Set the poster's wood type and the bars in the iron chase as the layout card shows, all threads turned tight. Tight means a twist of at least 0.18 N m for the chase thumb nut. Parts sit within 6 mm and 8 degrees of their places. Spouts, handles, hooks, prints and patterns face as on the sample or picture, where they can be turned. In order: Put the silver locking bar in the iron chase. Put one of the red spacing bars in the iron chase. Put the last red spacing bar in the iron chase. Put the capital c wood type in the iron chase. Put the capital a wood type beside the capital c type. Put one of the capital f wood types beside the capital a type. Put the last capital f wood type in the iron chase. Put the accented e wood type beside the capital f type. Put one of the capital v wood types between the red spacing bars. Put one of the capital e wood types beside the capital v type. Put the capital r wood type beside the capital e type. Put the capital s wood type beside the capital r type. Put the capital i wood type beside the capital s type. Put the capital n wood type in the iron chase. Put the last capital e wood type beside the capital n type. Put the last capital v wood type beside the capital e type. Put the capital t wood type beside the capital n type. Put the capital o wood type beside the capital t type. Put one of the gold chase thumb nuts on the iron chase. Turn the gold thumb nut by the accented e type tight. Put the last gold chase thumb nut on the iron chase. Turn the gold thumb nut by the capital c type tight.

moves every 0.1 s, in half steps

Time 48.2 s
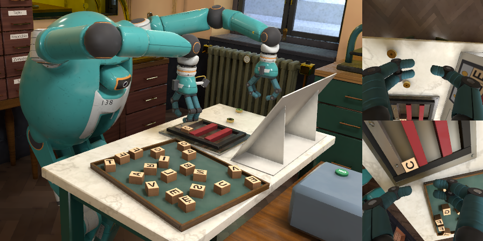C521 R508617557500600500554500416038t500471630i512527631m488527631e454549507 L582614624500600500579500438029t500523630i512478631m488478631e536547683

R455500384502600499500e413482437
R453500377500608500500
R452500375500610500500
R454500374500610500500
R455500376500610500500
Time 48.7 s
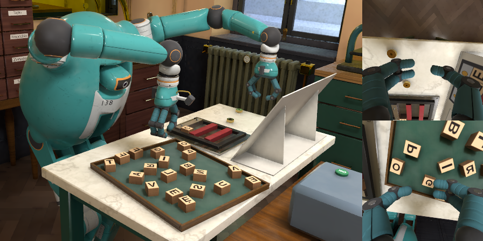C521 R495617523500600501459501409038t500471630i512527631m488527631e428546492 L582614624500600500579500438029t500523630i512478631m488478631e536547683

R455500376500610500500e423494478
R455506376500610500500
R455512378498606501500
R461522393499594503500
R470526413500576500500
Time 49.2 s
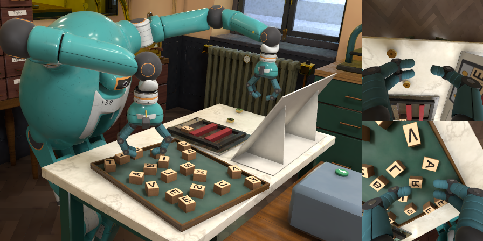C521 R482620488500600500400500491038t500471630i512527631m488527631e410547487 L582614624500600500579500438029t500523630i512478631m488478631e536547683

R479522440500552500500
R487516462498532501500
R495508485498516501500
hold
R500500500
hold
R500502500
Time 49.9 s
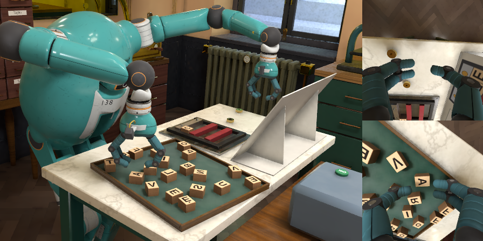C521 R479623481500600500401500513038t500471630i512527631m488527631e406548486 L582614624500600500579500438029t500523630i512478631m488478631e536547683

R501510497
R501520497
R501524497
R499522498e505502502
R499516498
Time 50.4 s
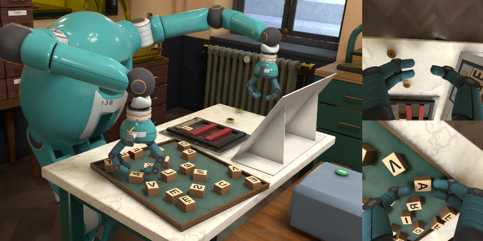C521 R479628481499600500401499513038t500471630i512527631m488527631e407550486 L582614624500600500579500438029t500523630i512478631m488478631e536547683

R500510500
hold
hold
hold
Rt500506500i500494500m500495500
hold
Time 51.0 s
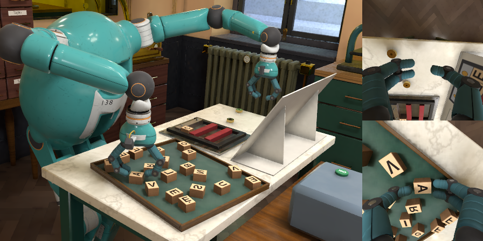C521 R479629481500600500401500513036t500473630i512526631m488526631e408550486 L582614624500600500579500438029t500523630i512478631m488478631e536547683

Rm500495500
Rt500503500i500494500m500495500
Rt500497500i500499500m500495500
Rt500499498i500498498m500499499
Rt500502497i500498498m500499498
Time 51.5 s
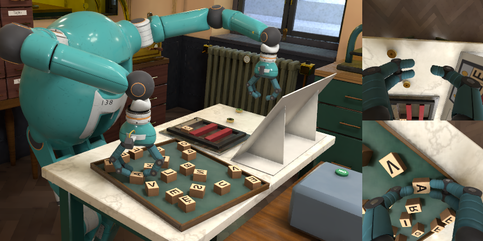C521 R479629481500600500401500513028t500475630i512520631m488520631e408550486 L582614624500600500579500438029t500523630i512478631m488478631e536547683

Rt500505498i500495498m500497498
R500496500t500505499m500496499
R500488500t500506499m500495499
R501472502500498500500t500507497i500494498
R501458502t500508497m500494498
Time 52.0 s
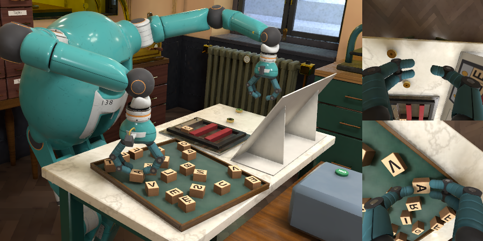C521 R479626481500600500401500512027t500475630i512520631m488520631e407549486 L582614624500600500579500438029t500523630i512478631m488478631e536547683

R505454513500488500500t500508496i500493497
R513462531500474500500
R525474561500452500500t500509495i500492497m500493497
R536490591500428500500
R544498614500408500500t500510495i500491497m500492497e555494511
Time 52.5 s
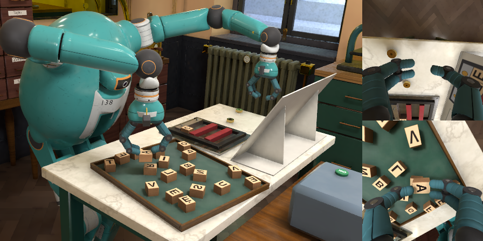C521 R483618490500600500401500485027t500475630i512520631m488520631e411547487 L582614624500600500579500438029t500523630i512478631m488478631e536547683

R549500629500396500500e574492517
R554500638500388500500e589500524
R554502638501388502500e595506530
R556500642501386502500e601504541
R555498640500386500500e603504553
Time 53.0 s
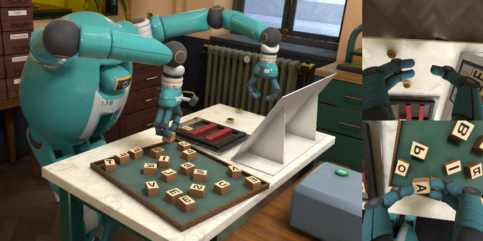C521 R499618530499600500470500405027t500475630i512520631m488520631e435546495 L582614624500600500579500438029t500523630i512478631m488478631e536547683

R555500640500386500500e602508562
R554506636500390500500e599514571
R551508628502396499500e590516577
R544512609502410499500
R533512582500432500500
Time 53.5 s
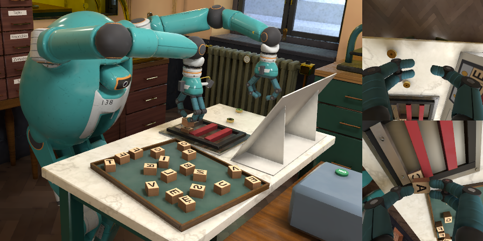C521 R514620566500600500563500422027t500475630i512520631m488520631e461550514 L582614624500600500579500438029t500523630i512478631m488478631e536547683

R521510554500456500500
R512506528502476499500
hold
R500500500
hold
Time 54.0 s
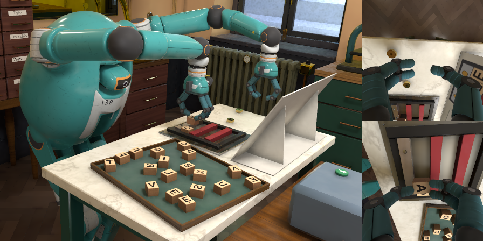C521 R517621573500600500578500438027t500475630i512520631m488520631e466552520 L582614624500600500578500438029t500523630i512478631m488478631e536547683

hold
R500502500
R501506497
R501510497500502500500
R500512500
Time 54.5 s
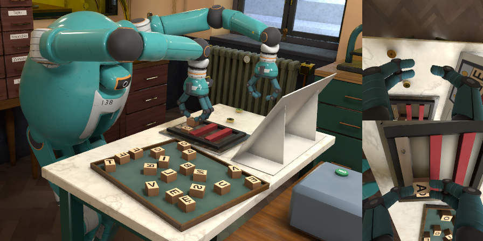C521 R517622573500600500578500437027t500475630i512520631m488520631e466553520 L582614624500600500579500438029t500523630i512478631m488478631e536547683

R500512500
R499512498
R499510498
R497508499
R500506500
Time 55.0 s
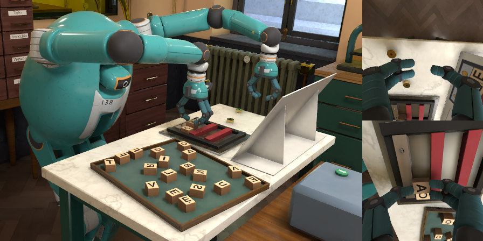C521 R516625573500600500578500437027t500475630i512520631m488520631e466554519 L582614624500600500579500438029t500523630i512478631m488478631e536547683

R500506500
R500508500
R499510498
R499512498
R499512498
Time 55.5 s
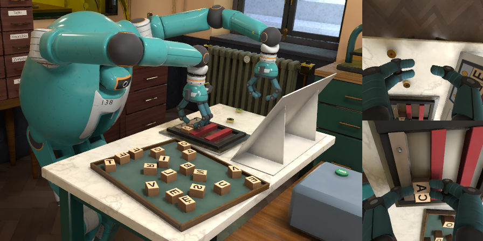C521 R516628573500600500578500437027t500475630i512520631m488520631e466556519 L582614624500600500579500438029t500523630i512478631m488478631e536547683

R497510499
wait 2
R500502500i500492496m500494497
R500500500t500504498i500497499m500497499
Rt500499500i500501500m500501500
R500498500t500498500i500502500m500502500
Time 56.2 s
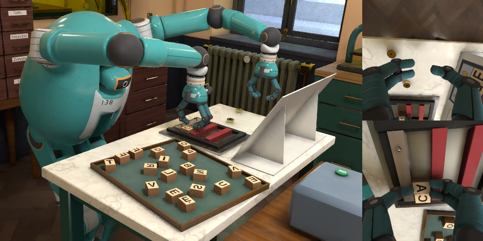C521 R516628573500600500578500437027t500475630i512520631m488520631e466556519 L582614624500600500579500438029t500523630i512478631m488478631e536547683

R500492500t500497500i500503500m500503500
R500482500t500499500i500503500m500503500
R497466497t500501500
R493454492
R480454473t500502500
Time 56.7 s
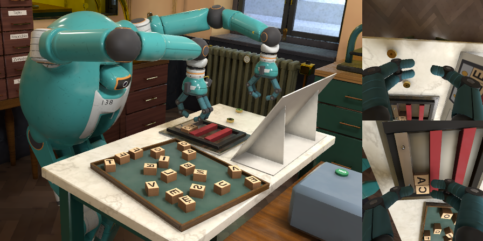C521 R516622572500600500578500437032t500474630i512523631m488523631e465553518 L582614624500600500578500438029t500523630i512478631m488478631e536547683

R465464453e460470459
R444480424498500501500
R429492404
R419498388
R415502383
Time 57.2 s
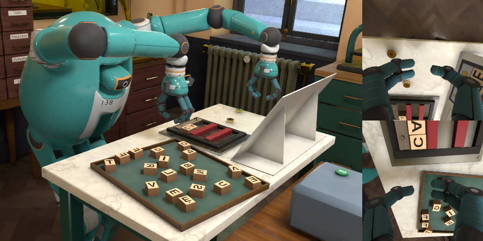C521 R497616547501600500578499437030t500476630i512523631m488523631e445548500 L582614624500600500579500438029t500523630i512478631m488478631e536547683

R412506380501500502500e369498429
R414512386e368496444
R425520399e385502462
R439528417e409508477
R459524442
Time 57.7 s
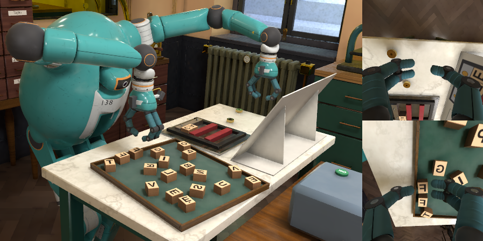C521 R477621520500600500578500437030t500476630i512523631m488523631e413549487 L582614624500600500579500438029t500523630i512478631m488478631e536547683

R476516466
R490508484500500500500
hold
hold
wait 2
R501510502
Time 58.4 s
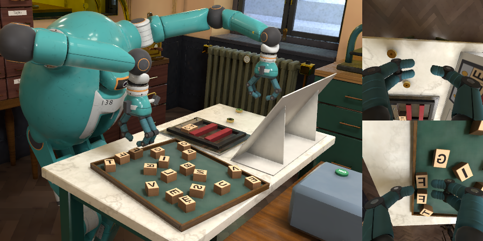C521 R475623517500600500578500437030t500476630i512523631m488523631e409549486 L582614624500600500579500438029t500523630i512478631m488478631e536547683

R501522502
R501526502
R501522502
R501516502500502500500
R501512502
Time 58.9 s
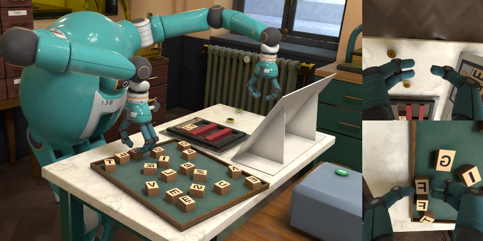C521 R475628518500600500578500437030t500476630i512523631m488523631e410552486 L582614624500600500579500438029t500523630i512478631m488478631e536547683

hold
hold
hold
Rt500505500i500494500m500495500
hold
Rm500495500
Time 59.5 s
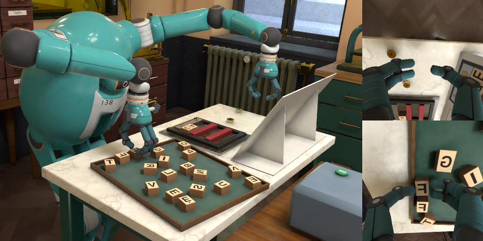C521 R475629518500600500577500437024t500479630i512519631m488520631e410552486 L582614624500600500579500438029t500523630i512478631m488478631e536547683

Rt500503500i500494500m500495500
Rt500498500i500497500m500495500
Rt500499499i500499499m500499500
Rt500503497i500497498m500498498
Rt500507496i500495497m500496497
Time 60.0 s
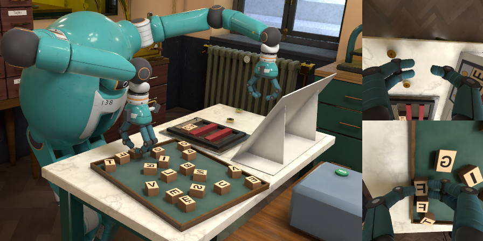C521 R475629518500600500577500437020t500479630i512516631m488516631e410552486 L582614624500600500579500438029t500523630i512478631m488478631e536547683

Rt500509495i500493496m500493496
hold
R500496500t500510495i500491496m500492496
R500488500
R500472500
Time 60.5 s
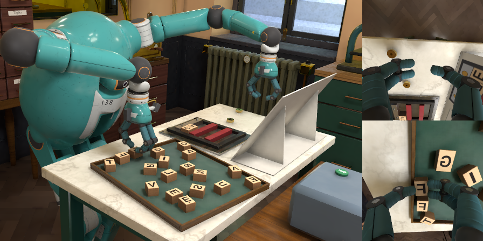C521 R475628518500600500577500437020t500479630i512516631m488516630e410552486 L582614624500600500579500438029t500523630i512478631m488478631e536547683

R501458502
R508454510500508500500
R517464526500518500500
R535476547500534500500e555486513
R552490569500552500500e584488522
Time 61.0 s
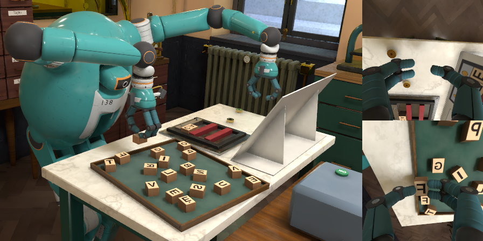C521 R478618522500600500571500430020t500479630i512516631m488516630e415548487 L582614624500600500579500438029t500523630i512478631m488478631e536547683

R567498589500566500500
R575502601500576500500
R581498610499582498500
R581500612499582498500e616494572
R581502612499582498500e609494583
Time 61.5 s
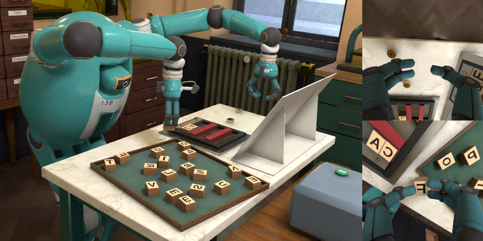C521 R500618551500600500505500400020t500479630i512516631m488516630e446547501 L582614624500600500579500438029t500523630i512478631m488478631e536547683

R581504610501582497500e599500589
R573510602501576497500e583504587
R564510586499566498500
R548512564499550498500
R532510542501532497500
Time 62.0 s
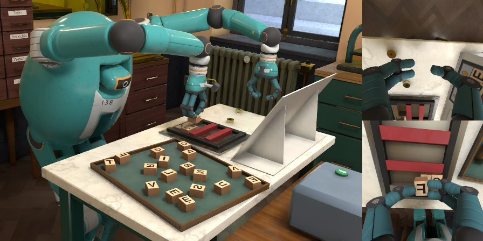C521 R518620576499600499444499417020t500479630i512516631m488516630e467548523 L582614624500600500579500438029t500523630i512478631m488478631e536547683

R519506523501518497500
hold
hold
hold
hold
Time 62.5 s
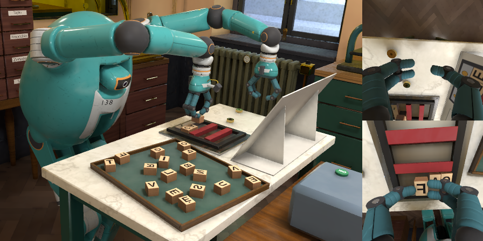C521 R521621579500600500438500422020t500479630i512516631m488516630e469549526 L582614624500600500578500438029t500523630i512478631m488478631e536547683

R498502501
R497506499
R497510497
R499512498
R499512498
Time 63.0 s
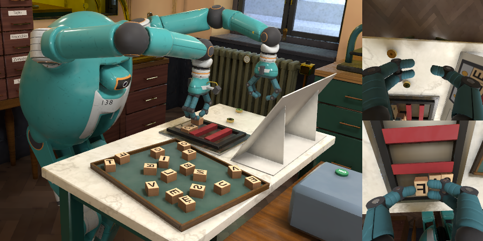C521 R520623578500600500438500422020t500479630i512516631m488516630e469550526 L582614624500600500579500438029t500523630i512478631m488478631e536547683

R499512498
R499510498t500511494m500493497
R500508500
R500506500
R500506500
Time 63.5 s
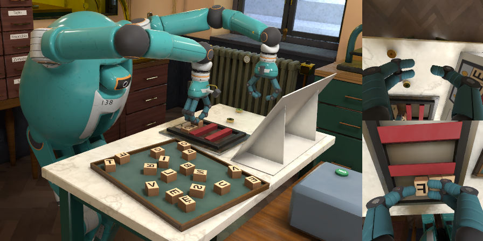C521 R520626578500600500438500422020t500479630i512516631m488516631e469551526 L582614624500600500579500438029t500523630i512478631m488478631e536547683

R500508500
R498510501
R498512501
R497512499
R499510498
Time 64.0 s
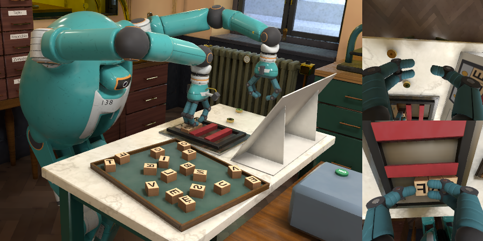C521 R520628578500600500438500422020t500479630i512516631m488516631e469553525 L582614624500600500579500438029t500523630i512478631m488478631e536547683

hold
R499504498
hold
hold
Rt500507496i500494497m500495498
R499502498t500502499i500499500m500499500
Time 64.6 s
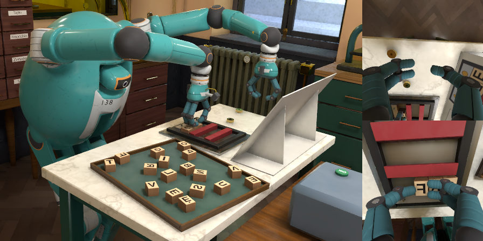C521 R520628578500600500438500422020t500479630i512516631m488516630e469553525 L582614624500600500579500438029t500523630i512478631m488478631e536547683

R500500500t500499500i500501500m500501500
R500498500t500497500i500503500m500503500
R500494500t500496500i500504500m500505500
R499484498t500494500i500508500m500507500
R499466498t500495499i500509500m500508500
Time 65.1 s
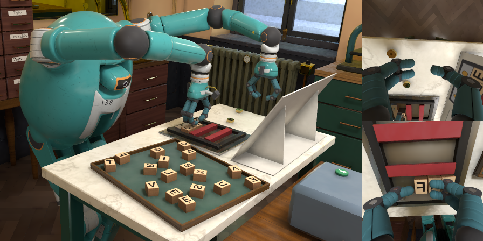C521 R520626578500600500438500422031t500474630i512522631m488522630e469552525 L582614624500600500578500438029t500523630i512478631m488478631e536547683

R497452497500506500500
R488452485500520500500m500504500
R479462471500538500500
R465478455502560499500e462468458
R456490439500580500500
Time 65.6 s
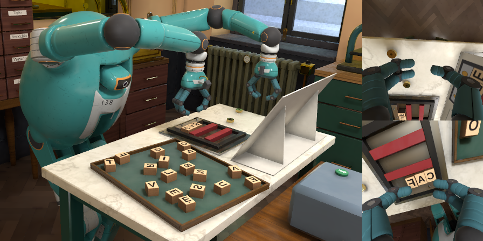C521 R514616570501600500414501449038t500471629i512527631m488527630e463544519 L582614624500600500579500438029t500523630i512478631m488478631e536547683

R445498428500596500500
R442500425500604500500
R441502421500608500500
R441500421500608500500
R441500421500608500500e422482451
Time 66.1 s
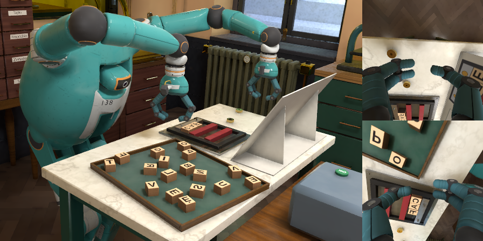C521 R498616549501600500409501542038t500471629i512527631m488527630e445539503 L582614624500600500579500438029t500523630i512478631m488478631e536547683

R441500423500606500500e420480458
R441500423502608499500
R441502423500608500500
R441502421501608502500
R441500423501606502500
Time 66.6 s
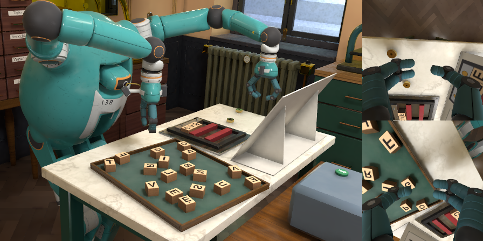C521 R482616528500600500487500599038t500471629i512527631m488527630e422537493 L582614624500600500579500438029t500523630i512478631m488478631e536547683

R441506423500606500500e413498482
R443512427500602500500
R452520436500590500500
R460528446500576500500
R472524463500552500500
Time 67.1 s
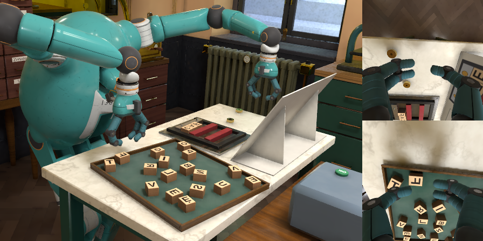C521 R469620512500600500560499580038t500471629i512527631m488527630e401539489 L582614624500600500579500438029t500523630i512478631m488478631e536547683

R484514478500530500500
R494506489498514501500
hold
R500502500
hold
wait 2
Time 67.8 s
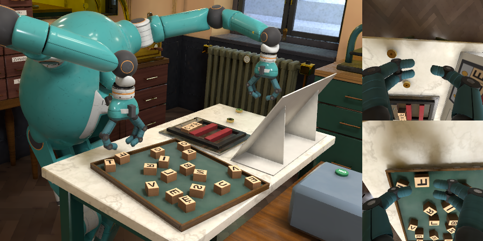C521 R467623508500600500571500570038t500471629i512527631m488527630e398540488 L582614624500600500579500438029t500523630i512478631m488478631e536547683

R500510500
R500520500
R498526501
R500524500
R500518500
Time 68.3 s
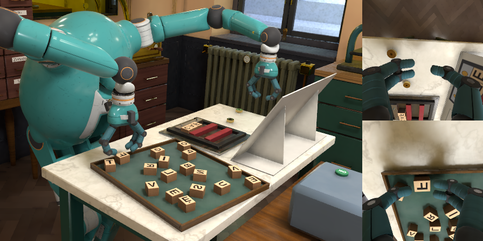C521 R466627508500600500571500570038t500471629i512527631m488527630e400542488 L582614624500600500579500438029t500523630i512478631m488478631e536547683

R500510500502500499500
R500504500
hold
hold
Rt500507500i500496500m500496500
Ri500495500m500495500
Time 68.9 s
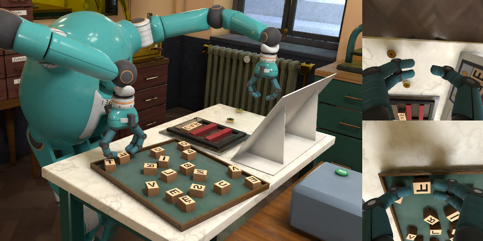C521 R466629508500600500571500570036t500473629i512526631m488526630e400542488 L582614624500600500579500438029t500523630i512478631m488478631e536547683

Ri500495500m500495500
Ri500495500m500495500
Rt500496500i500498500m500499500
Rt500500499i500498499m500498499
Rt500506497i500494497m500494497
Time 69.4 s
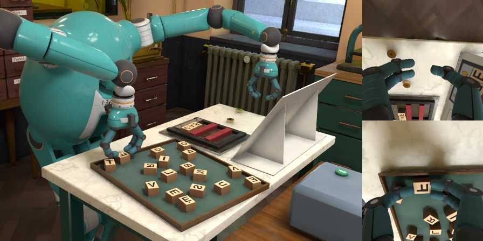C521 R466629508500600500571500570029t500476629i512521631m488521630e400542488 L582614624500600500579500438029t500523630i512478631m488478631e536547683

Rt500510496i500492497m500492497
hold
hold
R500500500m500492497
R500492500
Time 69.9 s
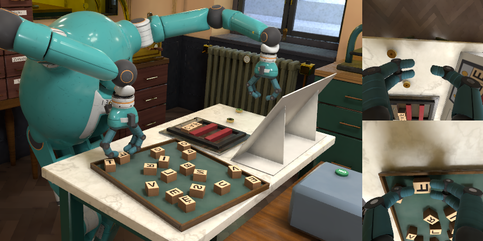C521 R466629508500600500571500570028t500476630i512521631m488521631e400542488 L582614624500600500579500438029t500523630i512478631m488478631e536547683

R500482500
R500466500
R501454502500496500500
R505458509498482501500
R515470518498466501500e517484505
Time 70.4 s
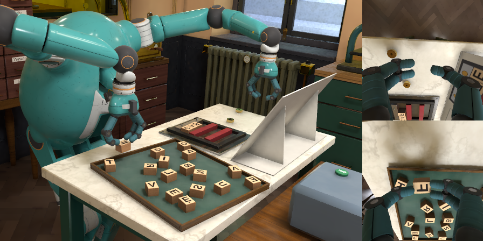C521 R467620509500600500567500574027t500476630i512521631m488521631e398540488 L582614624500600500579500438029t500523630i512478631m488478631e536547683

R524486532501444502500e536482506
R532494542501424502500
R538500548500408500500
R542500555500398500500
R545500556500394500500
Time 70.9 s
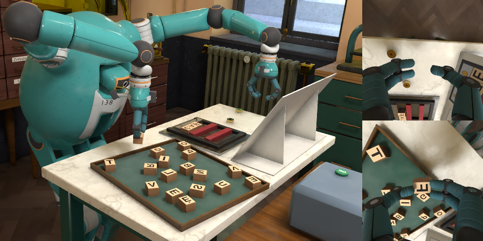C521 R477618523500600500490500599027t500476630i512521631m488521631e412538490 L582614624500600500579500438029t500523630i512478631m488478631e536547683

R543500557500394500500e565494516
R543500557500394500500
R543498557500394500500
R543500557502394499500
R545500556502392499500e564506526
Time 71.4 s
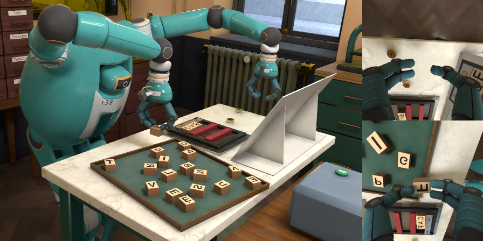C521 R490618538500600500411500545027t500476630i512521631m488521631e430539495 L582614624500600500579500438029t500523630i512478631m488478631e536547683

R543500557500392500500
R543500557500394500500
R543500557500394500500
R545500556500392500500e559512537
R545500556500394500500e556510540
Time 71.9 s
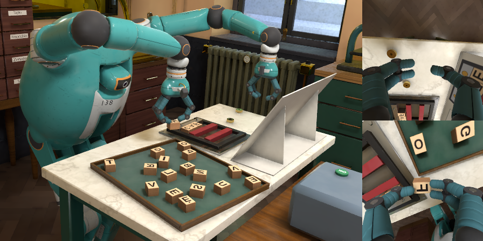C521 R500618552500600500409500458027t500476630i512521631m488521631e447542503 L582614624500600500579500438029t500523630i512478631m488478631e536547683

R545498556500394500500e555512542
R543500557500392500500e551514542
R543502557500392500500
R546498558502392499500
R543500557500392500500
